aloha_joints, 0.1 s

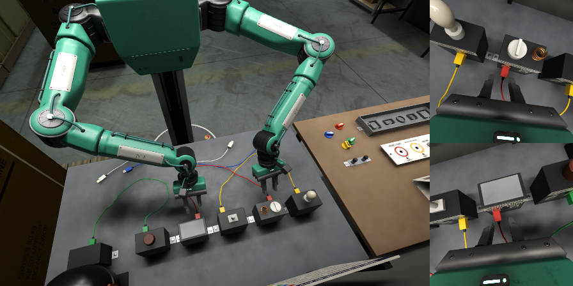R joints 78 13 -108 83 46 -66 -88, 677 2 82, 52 -3 -86, -7 -100 0, 34. L joints 80 48 -109 95 47 -52 -106, 677 304 83, 49 6 -87, 10 -99 -1, 34. Torso joints 728. Base. Camera 921 24 831, -56 14 -82, 25 97 -1
[1.393, 0.841, -1.908, 1.666, 0.828, -0.903, -1.845, 0.31, 1.363, 0.219, -1.883, 1.456, 0.805, -1.148, -1.531, 0.31, 0.728, 0.000, 0.000, 0.000]

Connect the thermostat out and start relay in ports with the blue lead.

[1.383, 0.871, -1.885, 1.747, 0.780, -1.033, -1.658, 0.31, 1.367, 0.261, -1.877, 1.558, 0.785, -1.244, -1.413, 0.31, 0.728, 0.000, 0.000, 0.000]
